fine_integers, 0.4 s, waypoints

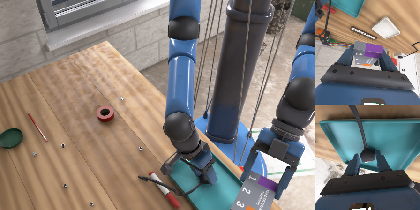R 524 -26 879, -1 41 -91, -48 -80 -36, 47. L 609 100 1051, 65 -18 -74, 26 97 0, 70. Base. Camera 991 -23 1683, -64 -21 -74, -30 96 -1
52437,-2622,87943,-26471,6702,1546,4674,60856,9994,105053,3179,23906,-1244,6983,0,0,0

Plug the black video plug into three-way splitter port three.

52290,-2595,87747,-26527,6726,1606,2967,60879,10044,105083,3174,23859,-1246,5982,-19,31,8
